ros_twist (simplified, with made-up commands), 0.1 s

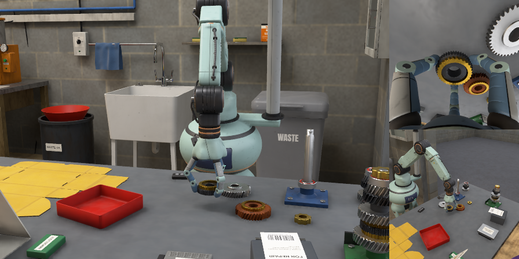R 512 84 55, -1 0 -100, -19 98 1, 63, tips 0 -39 146, 34 20 146, -34 21 146. Base. Camera 1669 333 487, -95 -24 -22, -24 97 -1

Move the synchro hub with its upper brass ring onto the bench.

twist: {linear: {x: -0.004, y: -0.003, z: -0.068}, angular: {x: -0.04, y: -0.05, z: -0.11}}
gripper: {position: 0.049}
thumb: {thumb_x: 0.000, thumb_y: 0.000, thumb_z: 0.000}
index: {index_x: 0.000, index_y: 0.000, index_z: 0.000}
middle: {middle_x: 0.000, middle_y: 0.000, middle_z: 0.000}
cmd_vel: {linear: {x: 0.000, y: 0.000}, angular: {z: 0.00}}
